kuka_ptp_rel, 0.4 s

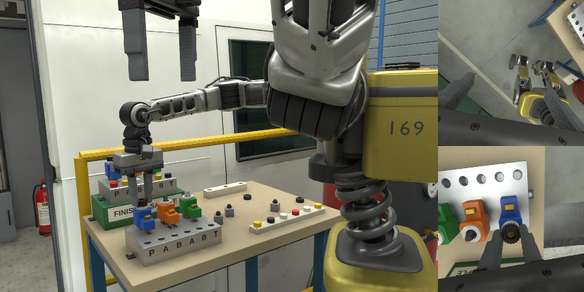R joints 88 16 -97 79 -90 83 -88, 486 -38 123, 0 0 -100, 47 88 0, 27. L joints 16 129 28 126 -33 97 -136, 225 257 412, 0 0 -100, 0 -100 0, 110. Torso joints 445. Base. Camera 0 643 391, 37 -91 -17, -93 -37 -2

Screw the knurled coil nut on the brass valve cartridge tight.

R: PTP_REL {A1 0.24, A2 0.02, A3 -0.62, A4 0.06, A5 0.31, A6 -0.58, A7 48.35}
R: GRIP(18.1)
L: PTP_REL {A1 0.00, A2 -0.10, A3 -0.09, A4 0.21, A5 -0.11, A6 -0.14, A7 0.07}
SET_torso({t1 1.1})
